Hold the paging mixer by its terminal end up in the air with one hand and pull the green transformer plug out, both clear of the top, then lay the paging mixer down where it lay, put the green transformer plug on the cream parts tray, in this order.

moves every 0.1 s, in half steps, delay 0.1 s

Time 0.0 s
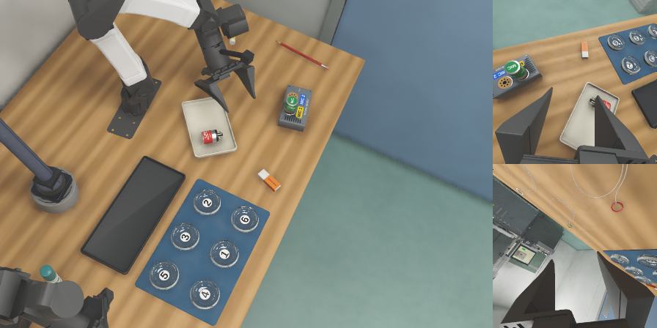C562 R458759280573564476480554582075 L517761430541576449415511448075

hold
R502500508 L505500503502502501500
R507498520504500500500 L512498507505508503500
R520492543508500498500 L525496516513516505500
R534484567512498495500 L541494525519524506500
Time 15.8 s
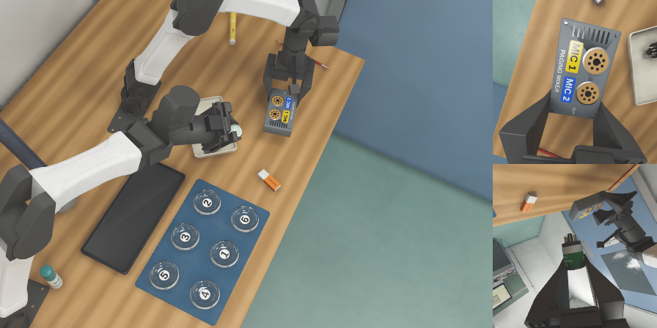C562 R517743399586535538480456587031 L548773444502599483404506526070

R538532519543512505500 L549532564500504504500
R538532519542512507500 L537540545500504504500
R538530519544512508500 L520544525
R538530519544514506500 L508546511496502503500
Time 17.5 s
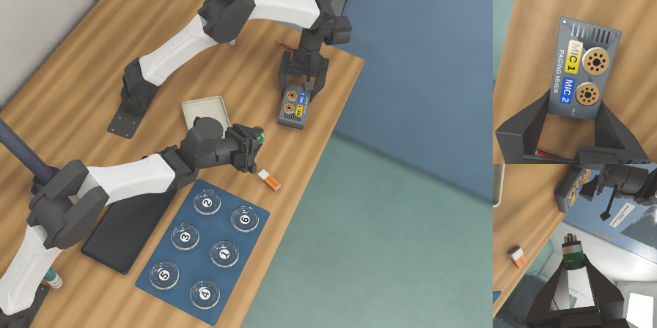C562 R531757405589525538500416555031 L557787456500599485404504528075

L501494498
L501488498
L503472499
L503458499
L501444498
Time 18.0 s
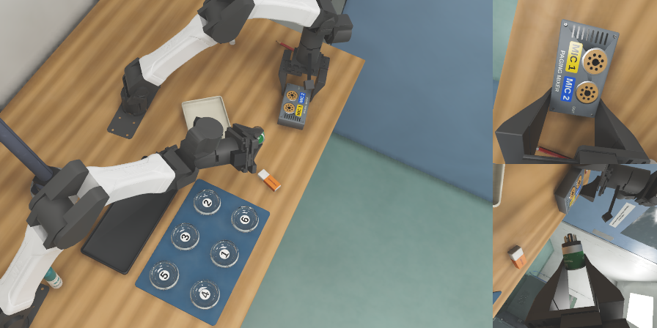C562 R531757405589525538500416555031 L557784456500599485404504528075

L498438499
L498446499
L498460499
L500476500
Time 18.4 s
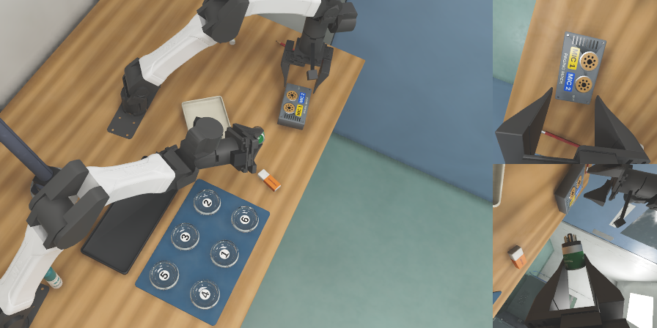C562 R531757405589525538500416555031 L557775456500599485404505528075

hold
hold
hold
L492492486496498500473
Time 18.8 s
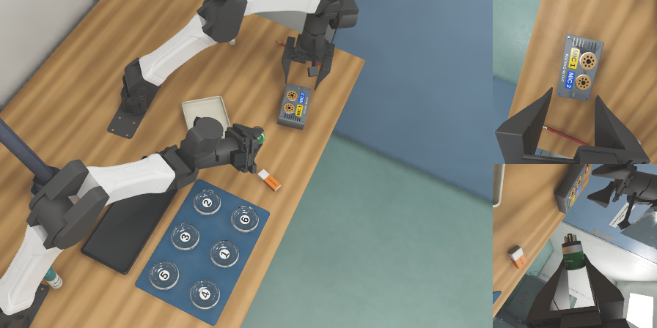C562 R531757405589525538500416555031 L557772456501599486404505528075

L482482471491494500500
L464464450484490500500
L448450432477488501500
L437440419472486501500
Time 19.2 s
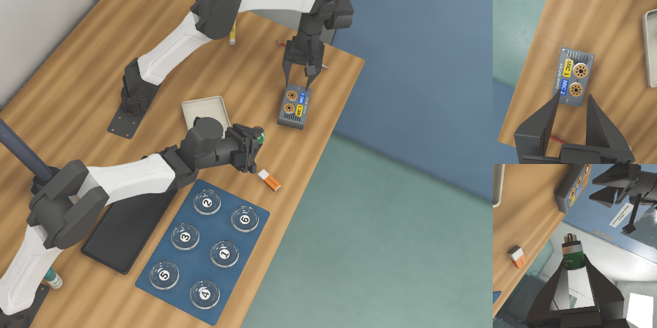C562 R531757405589525538500416555031 L552768450501598479403506524048

L433436415472484501500
L429436413472484501500
L428436412471484502500
L431440414472486501500
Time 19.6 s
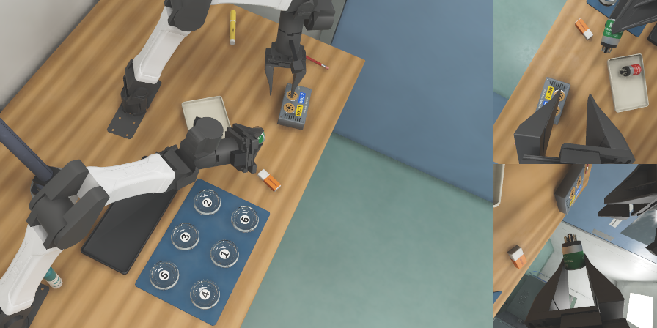C562 R531757405589525538500416555031 L539757434502592462401508514048

L436448417472486501500
L450466429478490499500
L465486444484492500500
L482502463
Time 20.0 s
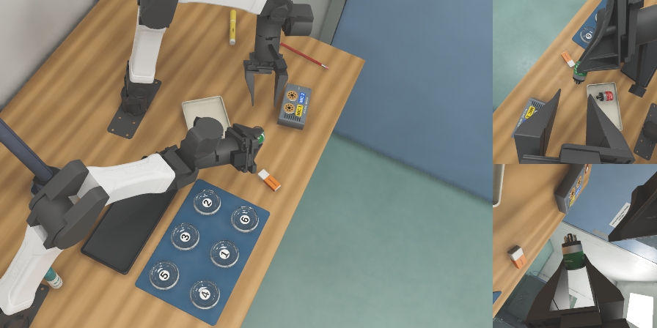C562 R531757405589525538500416555031 L528748420505585448401509505048

L494510478
hold
hold
L501500498
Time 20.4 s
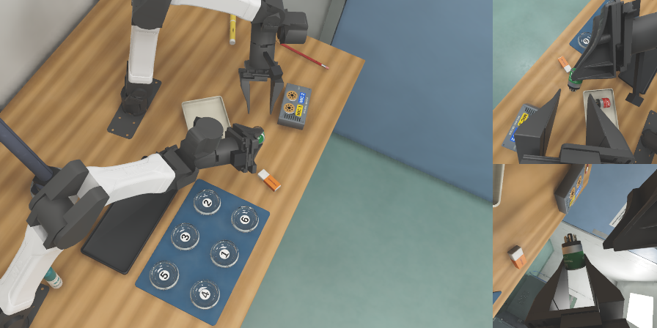C562 R531757405589525538500416555031 L527750416505584447400509504048

hold
hold
L502504497500500500500
L501512494
L502524492501502498500
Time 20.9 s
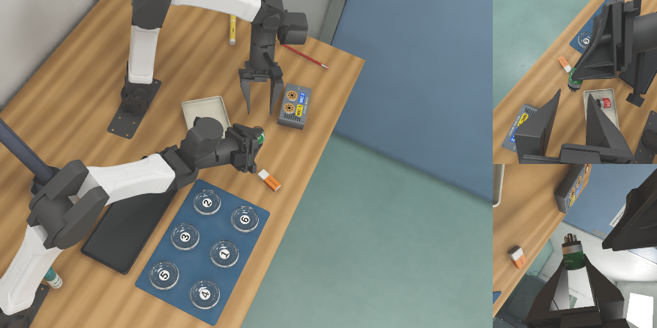C562 R531757405589525538500416555031 L527751415505584447400509504048

L503532490503504499500
L503536486503504499500
L504538484501502498500
L503538481501502498500
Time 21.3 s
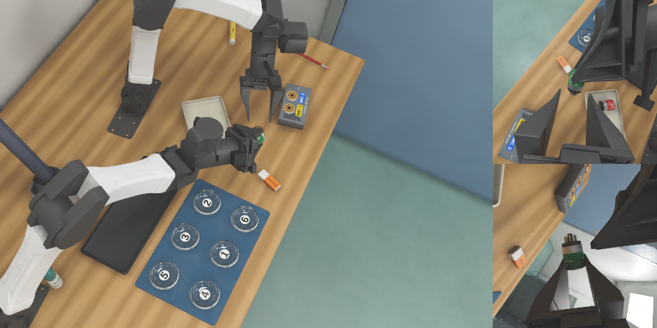C562 R531757405589525538500416555031 L527756413505585447401509507048

L503536481
L503532481
L502528485
L501522489
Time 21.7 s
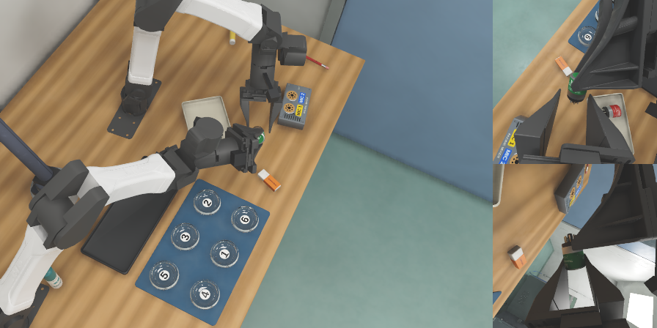C562 R531757405589525538500416555031 L528762410505585447401510507048

L501516494
L502510497
hold
hold
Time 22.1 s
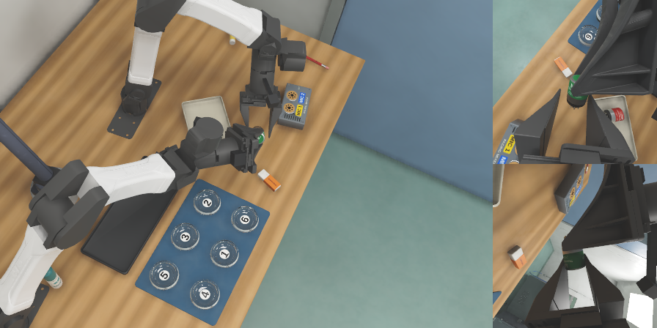C562 R531757405589525538500416555031 L528764408505585447401510508048

L502504501502498501460
L502504501502498501460
L502504501502498501463
hold
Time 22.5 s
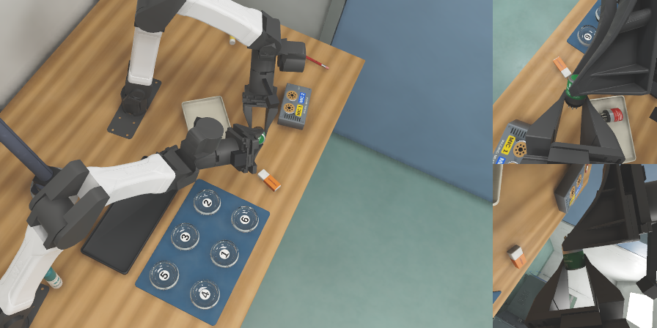C562 R531757405589525538500416555031 L527764408504585447401509507031

hold
hold
R503492504505500498515
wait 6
R503492502504500497500
hold
